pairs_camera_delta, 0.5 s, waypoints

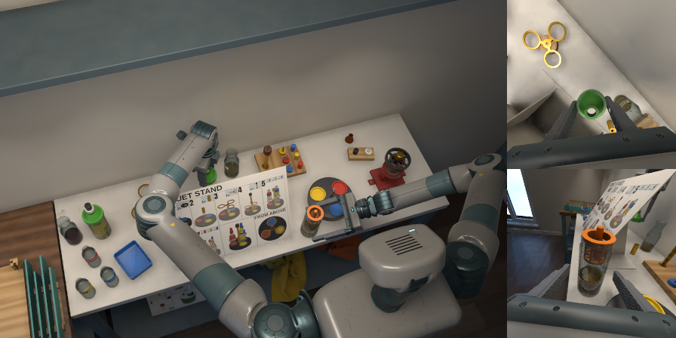R 207 192 1761, -90 31 30, -13 -87 48, 104. L -163 20 1757, -4 49 87, 30 -83 48, 66. Base. Camera 1678, 4 -49 -87

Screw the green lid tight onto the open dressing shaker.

R: position x=-15 y=+5 z=+5 rotation rx=+0.1 ry=+0.3 rz=-0.3 grip=-76 | L: position x=+89 y=-57 z=-93 rotation rx=-0.1 ry=+0.2 rz=+0.6 grip=-10 | base forward=+0 left=+0 turn_left=+0.0
